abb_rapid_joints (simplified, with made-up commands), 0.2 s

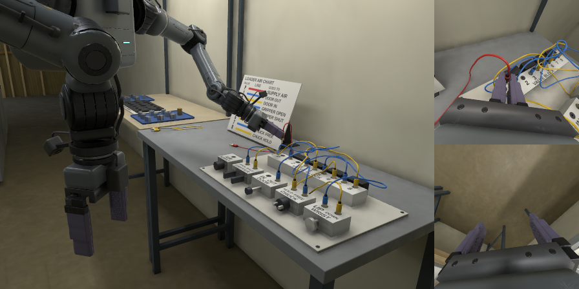R joints -34 98 8 136 -66 -14 136, 261 -383 157, 0 0 -100, 0 100 0, 94. L joints 49 76 -101 113 26 -38 -101, 510 389 132, 86 5 -51, 6 -100 0, 11. Torso joints 574. Base. Camera 549 -805 456, -21 93 -30, 97 23 1
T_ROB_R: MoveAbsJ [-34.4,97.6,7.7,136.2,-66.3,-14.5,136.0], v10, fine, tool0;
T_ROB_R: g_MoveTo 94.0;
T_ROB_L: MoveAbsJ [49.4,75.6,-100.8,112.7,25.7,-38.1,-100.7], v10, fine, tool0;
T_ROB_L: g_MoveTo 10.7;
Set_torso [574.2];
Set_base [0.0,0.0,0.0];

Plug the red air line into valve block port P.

T_ROB_R: MoveAbsJ [-34.5,97.6,7.8,136.2,-66.2,-14.4,136.0], v10, fine, tool0;
T_ROB_L: MoveAbsJ [46.9,71.3,-101.6,107.4,29.6,-36.7,-101.6], v150, fine, tool0;
T_ROB_L: g_MoveTo 0.0;
Set_base [0.0,0.1,0.0];
